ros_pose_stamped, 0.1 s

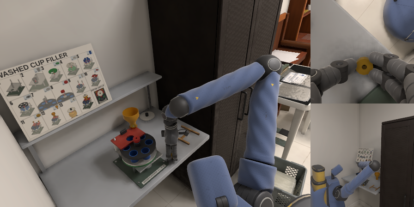R 477 -174 22, 0 0 -100, -71 70 0, 19, tips 0 -21 176, 15 20 177, -15 22 178. Base. Camera -143 290 838, 71 -45 -54, -58 -81 -10
pose: {position: {x: 0.4775, y: -0.1738, z: 0.0218}, orientation: {x: 0.386, y: -0.922, z: 0.000, w: 0.000}}
gripper: {position: 0.0187}
thumb: {thumb_x: 0.0000, thumb_y: -0.0205, thumb_z: 0.1760}
index: {index_x: 0.0152, index_y: 0.0197, index_z: 0.1773}
middle: {middle_x: -0.0152, middle_y: 0.0218, middle_z: 0.1777}
base: {forward: 0.0000, left: 0.0000, turn_left: 0.000}

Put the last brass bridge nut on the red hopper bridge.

pose: {position: {x: 0.4781, y: -0.1743, z: 0.0263}, orientation: {x: 0.396, y: -0.918, z: 0.000, w: 0.001}}
gripper: {position: 0.0040}
thumb: {thumb_x: 0.0000, thumb_y: -0.0093, thumb_z: 0.1723}
index: {index_x: 0.0152, index_y: 0.0123, index_z: 0.1749}
middle: {middle_x: -0.0152, middle_y: 0.0118, middle_z: 0.1747}
base: {forward: 0.0001, left: 0.0000, turn_left: 0.000}
